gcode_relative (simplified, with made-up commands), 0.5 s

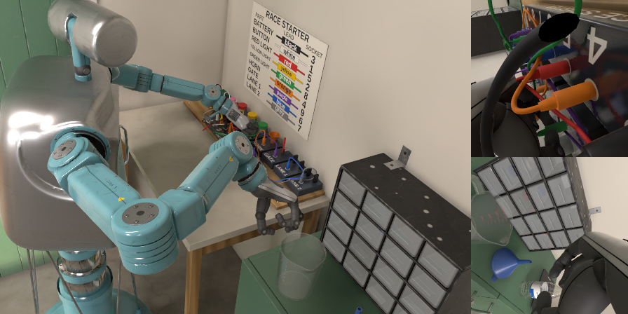R 477 -370 296, 4 -50 -87, 100 9 0, 12, tips 17 28 107, 17 66 108, 7 43 74. L 642 426 64, 79 25 -56, -30 95 0, 0, tips 17 -34 106, 19 -56 108, 7 -43 69. Base. Camera 174 -1029 994, 22 79 -58, 98 -20 9

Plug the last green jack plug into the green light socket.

T2 G91 G1 X-0.4 Y-0.5 Z-10.1 A0.0 B0.0 C0.0 S0.0
T2 M100 (thumb) 0.0 -3.5 -1.2
T2 M100 (index) 0.9 3.5 -2.2
T2 M100 (middle) 0.0 -1.0 -1.9
